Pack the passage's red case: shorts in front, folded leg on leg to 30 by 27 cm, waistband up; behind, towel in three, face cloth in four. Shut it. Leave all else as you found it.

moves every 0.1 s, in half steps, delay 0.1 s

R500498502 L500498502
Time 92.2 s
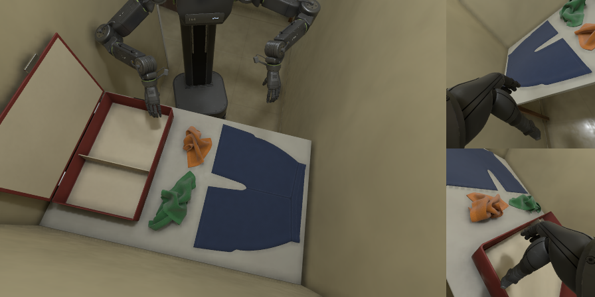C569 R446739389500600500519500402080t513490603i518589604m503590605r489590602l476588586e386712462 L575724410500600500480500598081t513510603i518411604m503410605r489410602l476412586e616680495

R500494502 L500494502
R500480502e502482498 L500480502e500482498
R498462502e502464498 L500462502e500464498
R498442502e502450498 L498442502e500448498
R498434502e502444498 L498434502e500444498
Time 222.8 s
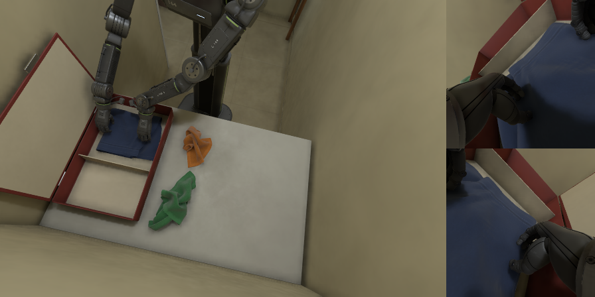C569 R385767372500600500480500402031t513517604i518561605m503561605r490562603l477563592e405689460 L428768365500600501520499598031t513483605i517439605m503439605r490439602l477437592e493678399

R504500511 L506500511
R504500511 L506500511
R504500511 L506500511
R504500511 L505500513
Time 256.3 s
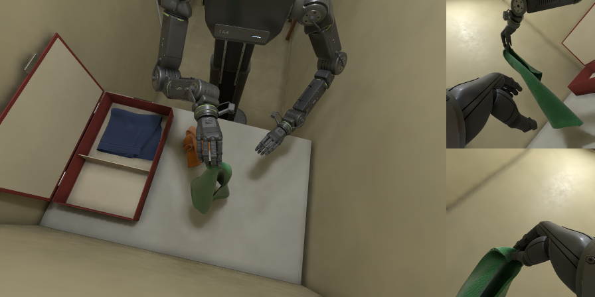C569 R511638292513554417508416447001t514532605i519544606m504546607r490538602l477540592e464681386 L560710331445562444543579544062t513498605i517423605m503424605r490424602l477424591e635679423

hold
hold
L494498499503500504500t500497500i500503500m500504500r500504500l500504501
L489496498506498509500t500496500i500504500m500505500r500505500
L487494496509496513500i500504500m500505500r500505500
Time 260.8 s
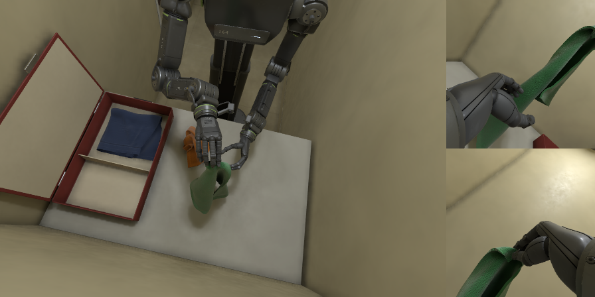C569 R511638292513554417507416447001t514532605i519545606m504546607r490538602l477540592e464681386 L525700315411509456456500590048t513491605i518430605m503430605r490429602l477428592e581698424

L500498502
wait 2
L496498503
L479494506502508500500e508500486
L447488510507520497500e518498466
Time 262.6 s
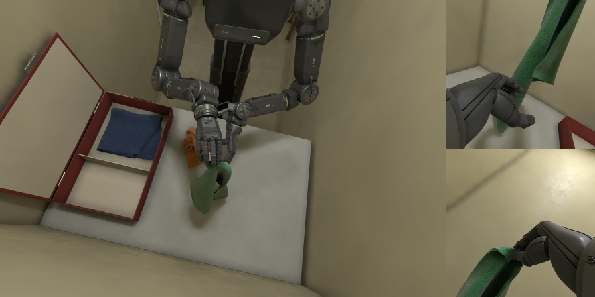C569 R511638292513554417508416447001t514532605i519545606m504546607r490538602l477540592e464681386 L514704318425547454448499585048t513491605i518430605m503430605r490429602l477428592e603687389

hold
hold
hold
L500498502
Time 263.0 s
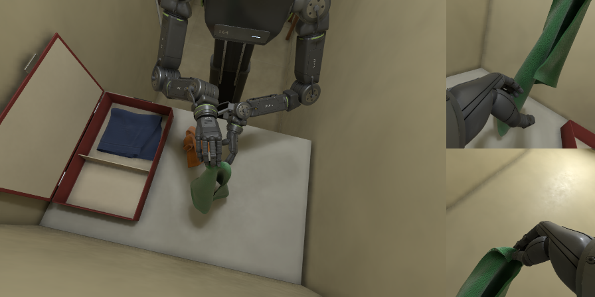C569 R511638292513554417507416447001t514532605i519545606m504546607r490538602l477540592e464681386 L515704317426547453446500584048t513491605i518430605m503430605r490429602l477428592e604686388

hold
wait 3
L500496502t500505500i500495500m500495500r500496500l500496499
L500492502498498502500t500511500i500490500m500490500r500490500l500492498
L500488502t500511500i500490500m500490500l500492498
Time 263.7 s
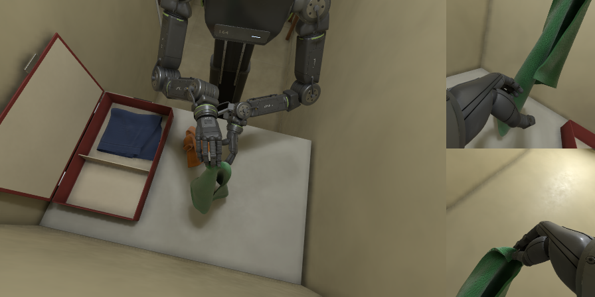C569 R511638292513554417507416447001t514532605i519545606m504546607r490538602l477540592e464681386 L515703317426547453446500584053t513493605i518427606m503427605r490427602l477425591e604686388

L498486502497498505500l500495498
L498484500497500505500
L498484500497500505500
L500484500497500505500
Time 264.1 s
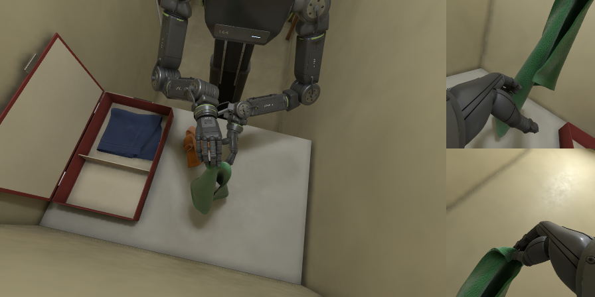C569 R511638292513554417507416447001t514532605i519545606m504546607r490538602l477540592e464681386 L515702317425545451446500584071t513502605i518419606m503419605r490420602l477420590e604686388

L500484500497498505500
L500484500497498505500
L498484500497498505500
L498484500497500505500
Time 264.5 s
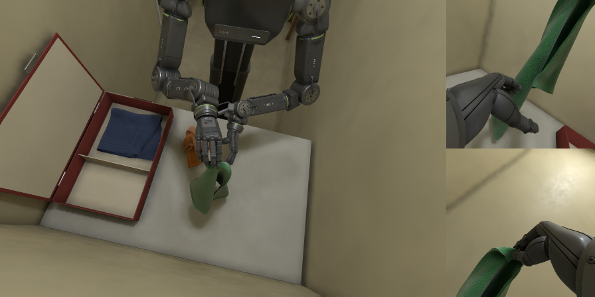C569 R511638292513554417508416447001t514532605i519545606m504546607r490538602l477540592e464681386 L515699316424542450445500584071t513503605i518419606m503419605r490419602l477421590e603686388

L500484500497500505500
L500484500497500505500
L500484500496498503500
L500484500496498503500e499496494
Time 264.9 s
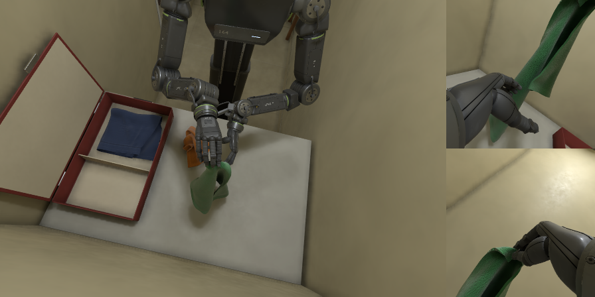C569 R511638292513554417507416447001t514532605i519545606m504546607r490538602l477540592e464681386 L515696316423539450445500583071t513503605i518419606m503419605r490419602l477421590e603686389

L500484502497498505500e501496494
L500484502497498505500
L500484500497500505500
L498484500497500505500
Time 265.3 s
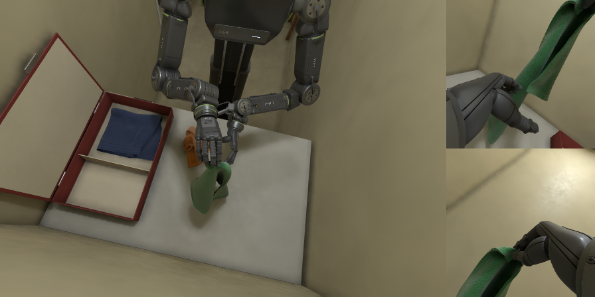C569 R511638292513554417507416447001t514532605i519545606m504546607r490538602l477540592e464681386 L515694316423537448444500583071t513503605i518419606m503419605r490419602l477421590e603686388

L498484500497500505500
L498484500497498505500
L500484500497498505500
L500484500497498505500
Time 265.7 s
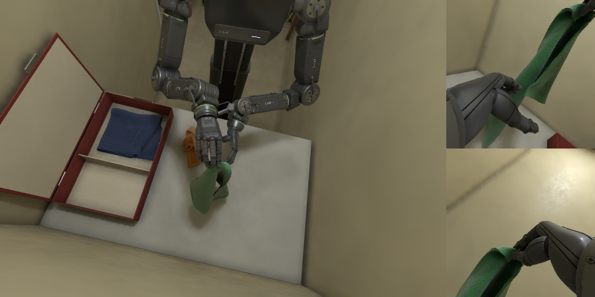C569 R511638292513554417507416447001t514532605i519545606m504546607r490538602l477540592e464681386 L514692315422534447444500583071t513503605i518419606m503419605r490419602l477421590e603686388

L500484502
L498484502496500503500
L498484502497500505500
L498484500495500505500
